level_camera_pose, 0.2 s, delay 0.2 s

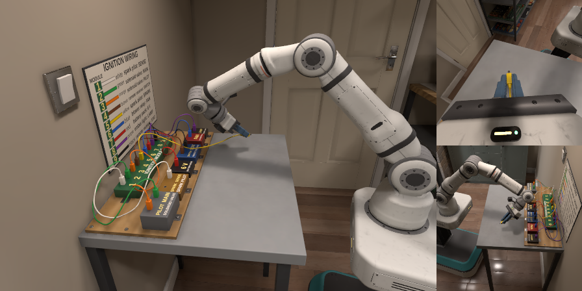R 80 427 927, 69 67 27, 34 3 -94, 11. Base. Camera 1350, -2 46 89, 100 4 0
R520607482569567527534503406011 B500500500

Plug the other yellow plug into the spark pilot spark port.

R508589471546587519524508403000
